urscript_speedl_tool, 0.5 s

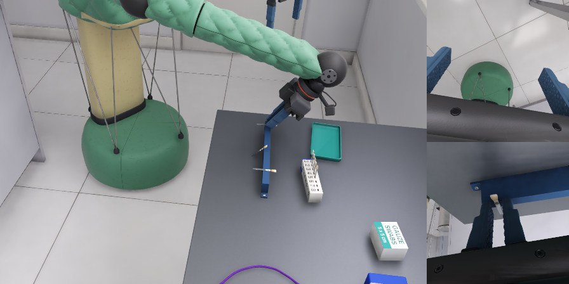R 179 707 979, -57 82 7, -7 3 -100, 13. L 224 543 1268, 0 100 0, -73 0 -68, 110. Camera 755, 2 62 78, 100 -3 0

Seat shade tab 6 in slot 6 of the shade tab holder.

speedl(in_tool([-0.009, 0.001, -0.012, 0.01, 0.05, -0.01]), a=5) # right
rq_move(240) # right
speedl(in_tool([0.000, 0.000, 0.000, 0.00, 0.00, 0.00]), a=5) # left
rq_move(0) # left
